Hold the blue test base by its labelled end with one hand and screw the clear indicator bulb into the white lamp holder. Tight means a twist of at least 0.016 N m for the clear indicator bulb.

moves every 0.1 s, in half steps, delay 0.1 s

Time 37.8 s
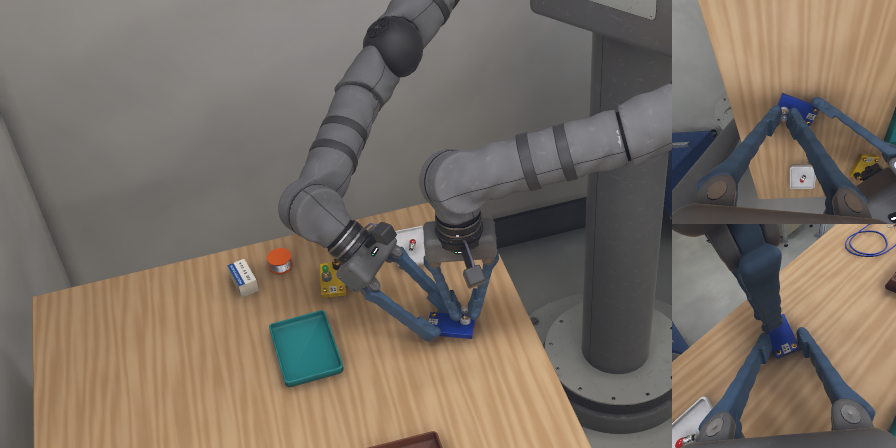C542 R504821534568564464452500412041e495761631 L513817534500600500403500522009e594732539

L501500502500640500500
L501500502500634500500
L501500502500598500500
L501500502500556500500
hold
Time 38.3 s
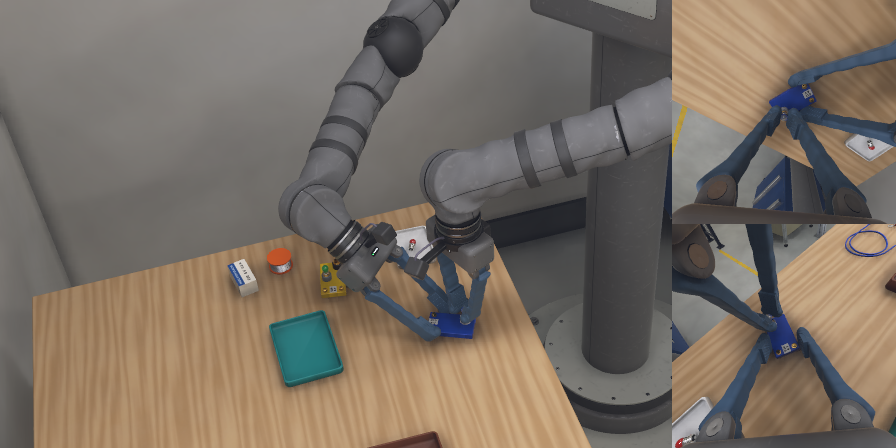C542 R504821534568564464452501412041e495761631 L513817534500600499447500585009e594730539

hold
hold
hold
L501500502502500499509
hold
hold
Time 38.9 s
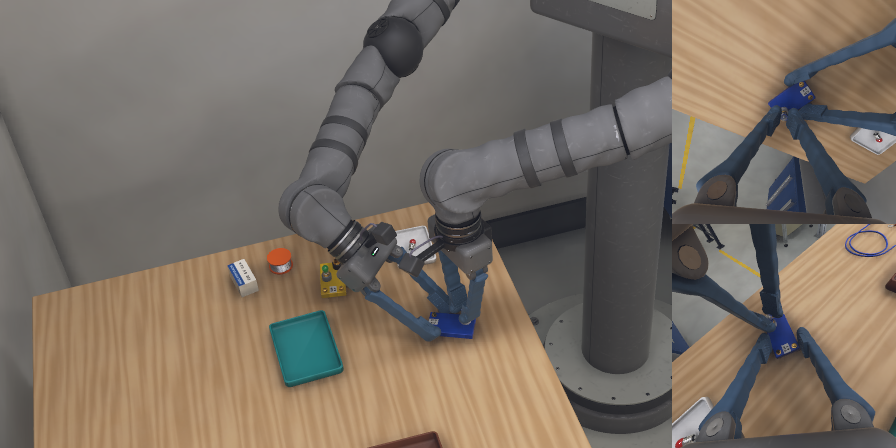C542 R504821534568564464452501412041e495761631 L513817534500600500451500587009e593730539

hold
L499500498500492500500
L499500498500456500500
L499500498500414500500
L500500500498382501500
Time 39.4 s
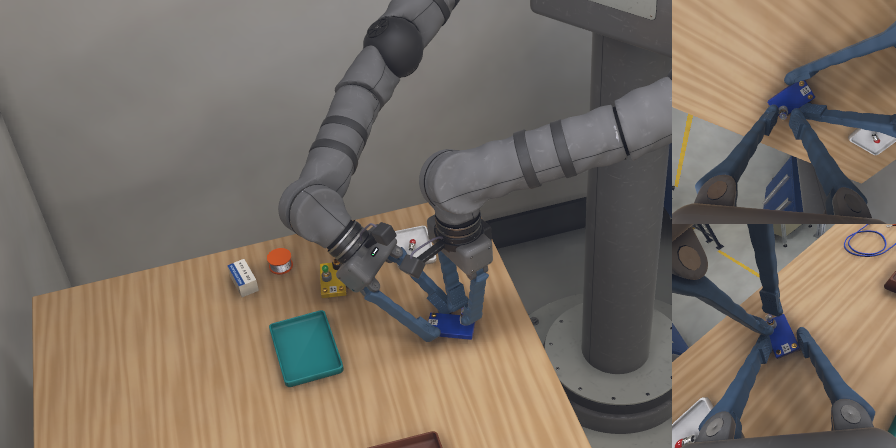C542 R504821533567564463452501412041e495761631 L513817534500600500441500580018e593730539

L500500500498366501500
L500500500500362500500
L500500500500360500500
L499502498500360500500
L500502500500358500500
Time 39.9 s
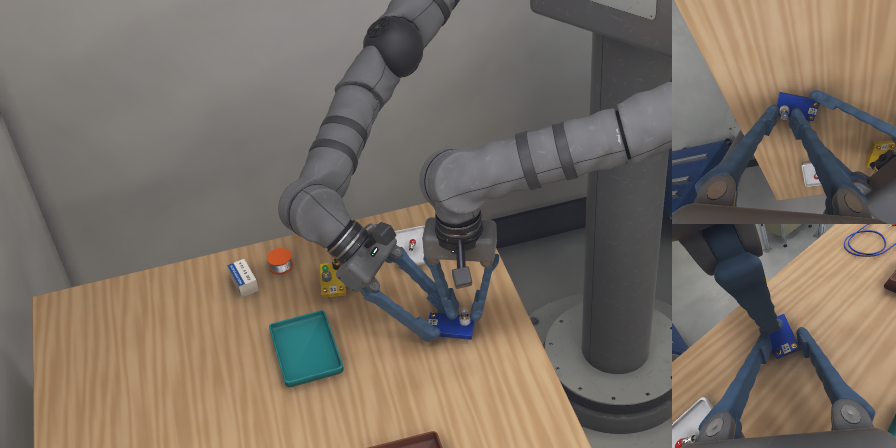C542 R504821533567564463452501412041e495761631 L513817534500600500400500502018e594733539

L500500500500358500500
L500500500500358500500
L500500500500360500500
L500500500500360500500
L500500500500360500500
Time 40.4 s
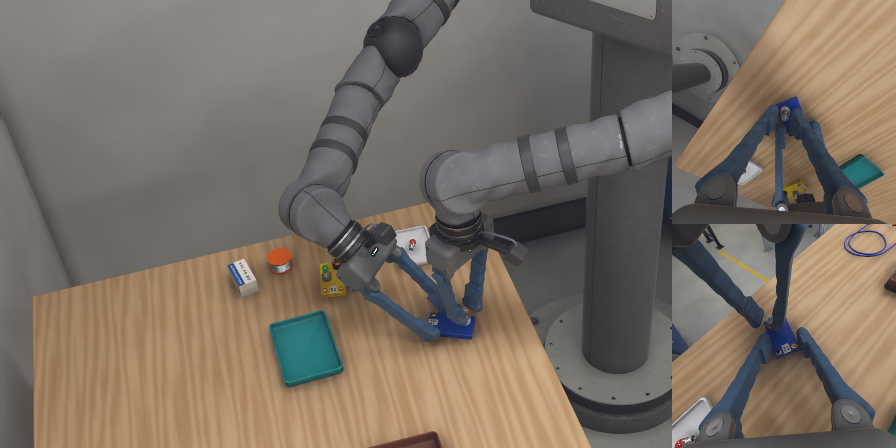C542 R504821533567564463452501412041e495761631 L513817534500600500443500418018e595736538

L500500500500366500500
L500500500500402500500
L500500500500444500500
L500500500
L500500500500492500489
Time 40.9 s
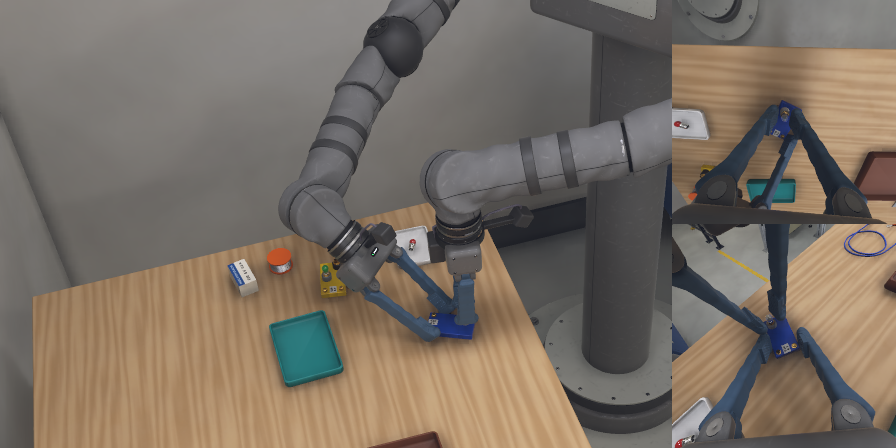C542 R504821533567564463452501412041e495761631 L513817534500600500510500401018e596738538

hold
hold
hold
hold
hold
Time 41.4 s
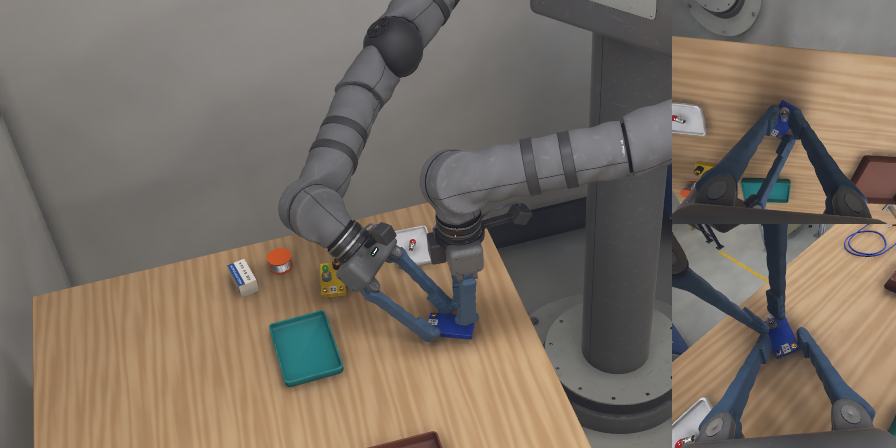C542 R504821534567564463452500412041e495761631 L513817534500600500512500401010e596738538

L499500503500508500500
L501500502500544500497
L501500502500586500500
L501500502500618500500
L501500502500634500500
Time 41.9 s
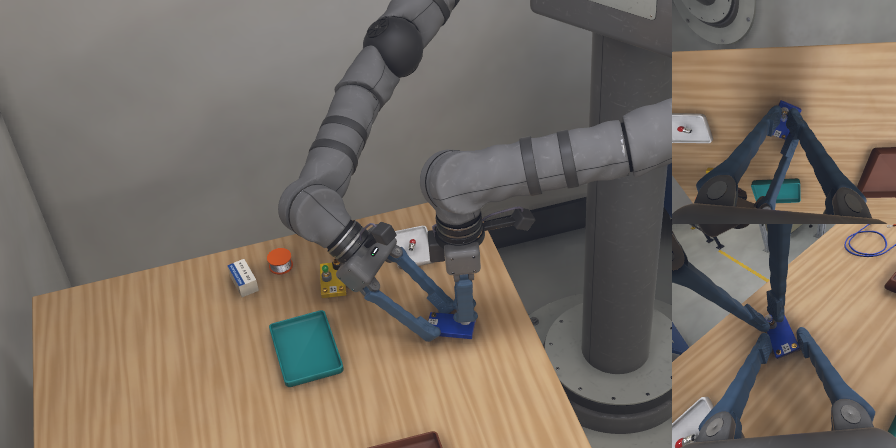C542 R504821534568564464452500412041e495761631 L513817534500600500485500401009e595737538

L499500503500638500500
L499500503500640500500
L499500503500642500500
L501500502500642500500
L501500502500642500500
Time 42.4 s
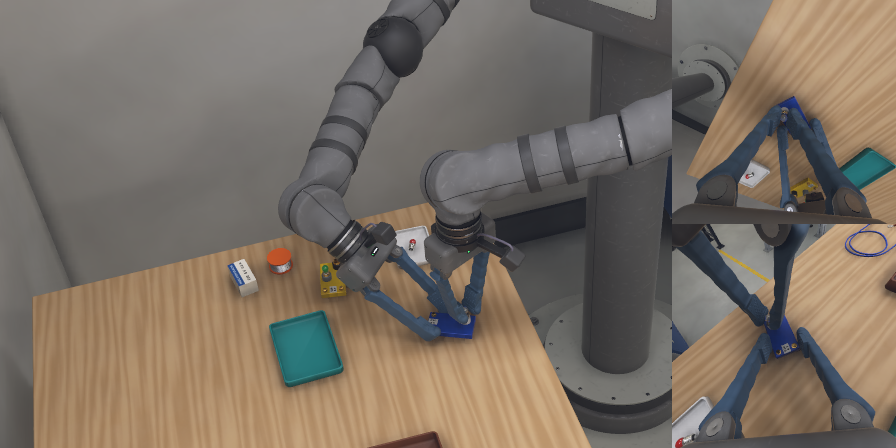C542 R504821534568564464452500412041e495761631 L513817534500600500410500456009e595733539

L501500502500642500500
L501500502500642500500
L501500502500642500500
L501500502500642500500
L500500500500634500500
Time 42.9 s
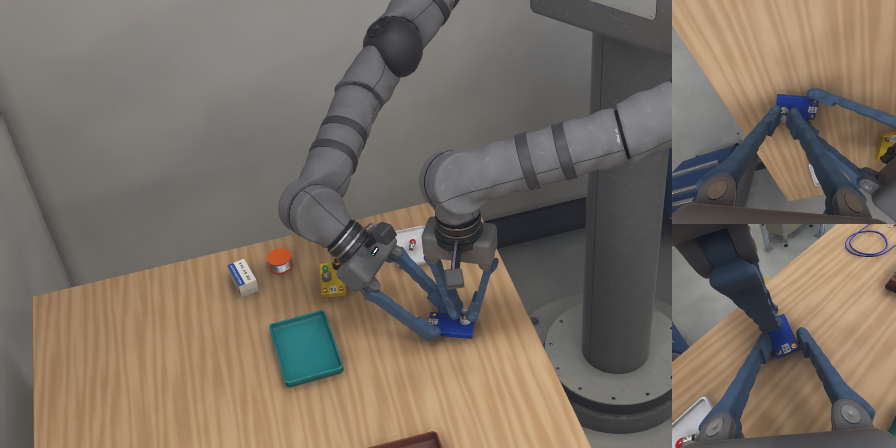C542 R504821534568564464452501412041e495761631 L513817534500600500413500550009e594731539

L500500500500598500500
L498500501500556500500
hold
hold
hold
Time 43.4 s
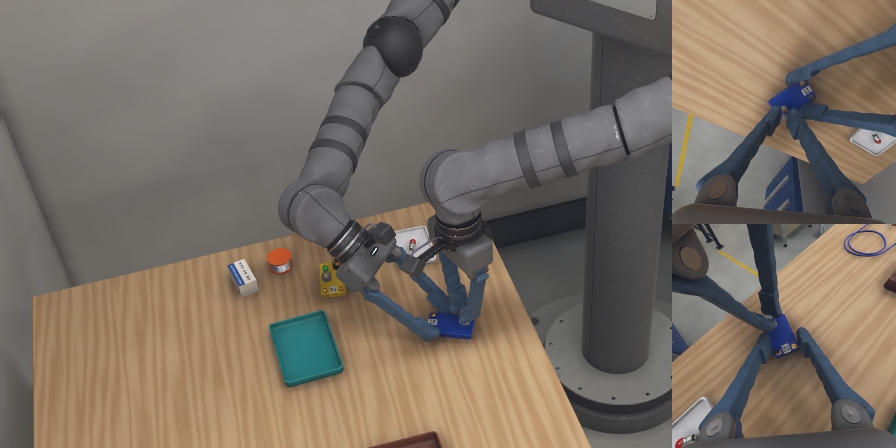C542 R504821534567564463452501412041e495761631 L513817534500600500450500587009e593730539

hold
R502502499500500500521 L500500500500500500515
hold
hold
hold
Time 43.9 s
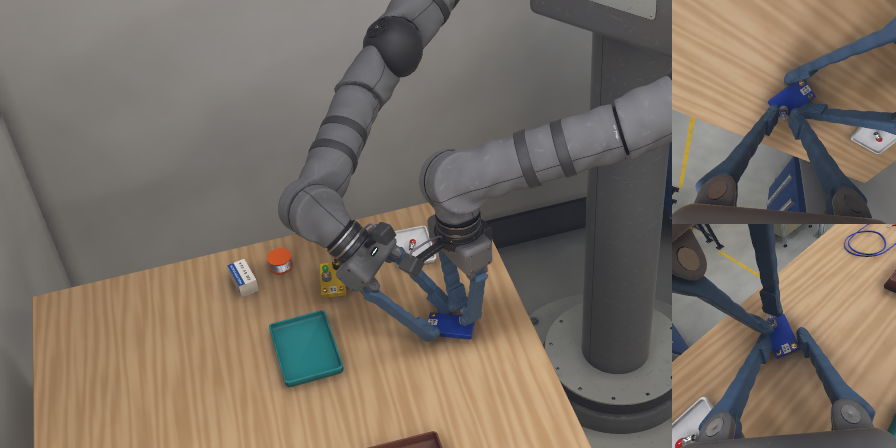C542 R504821534567564463452500412041e495761631 L513817534500600500451501587024e593729539

hold
hold
R498498501 L499498498500498500500
R491488505 L500484500500490500500
R480472511 L503464501500480500500
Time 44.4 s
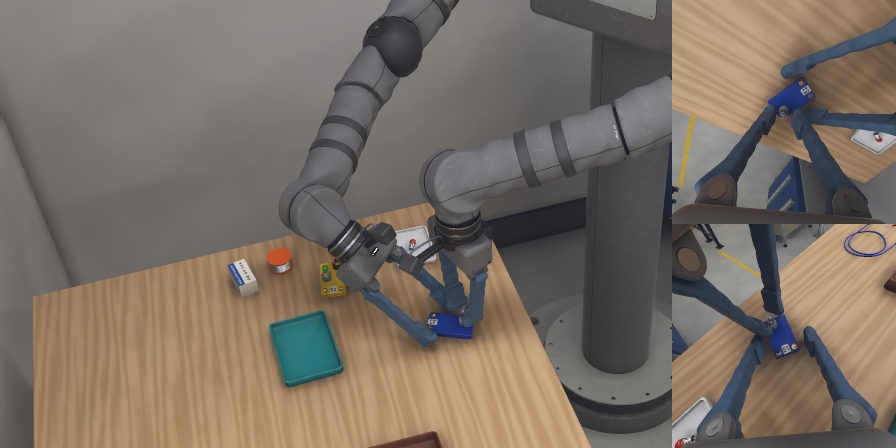C542 R504820534567564463452500412062e495761631 L513816534500600500449500586024e593729539

R470452517 L511438509500470500500
R461438522 L522418514500468500500
R456430526 L534406520500470500500
R454428526 L543408526502476499500
R460436524 L538422525502484499500
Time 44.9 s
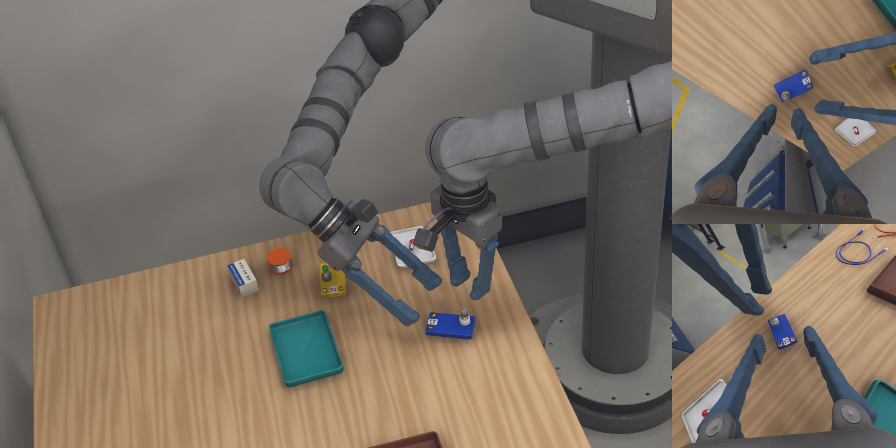C542 R496809538567564463452500412062e487756637 L518801537500600499434500575024e600720537

R468448519 L530440519
R481468513 L518462511
R489484506
hold
hold
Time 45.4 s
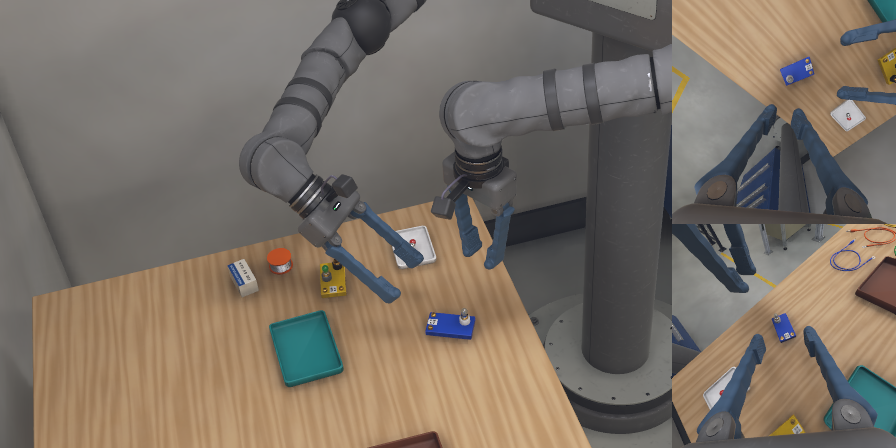C542 R492802540567564463452500412062e483753639 L522793539500600500431500572024e604715536

R500498500 L501500502
hold
hold
hold
hold
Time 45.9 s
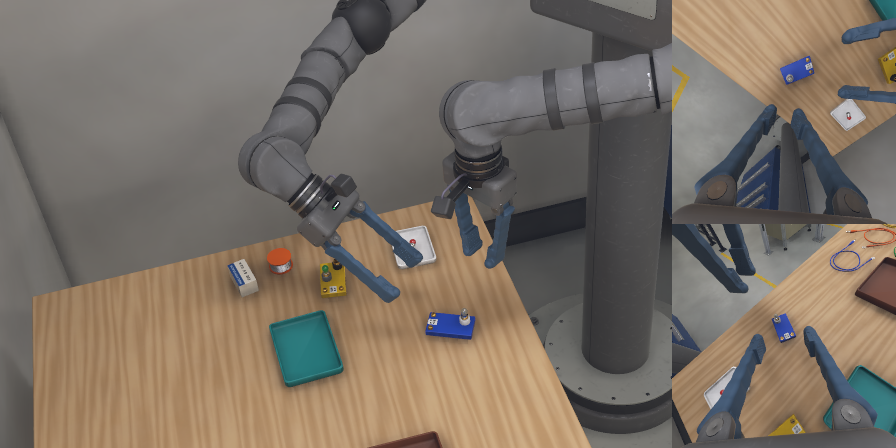C542 R492802540567564463452501412062e483753639 L522793540500600500431500572024e604715536

hold
hold
hold
hold
hold
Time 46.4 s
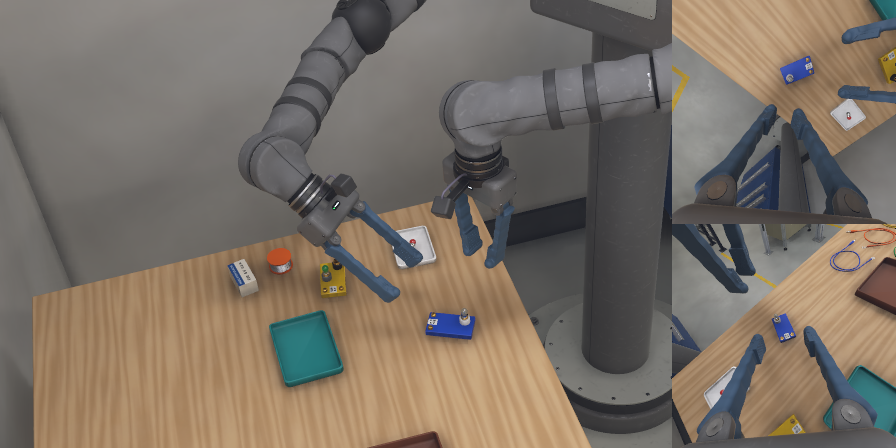C542 R492802540567564463452500412062e483753639 L522793540500600500431500572024e604715536

done
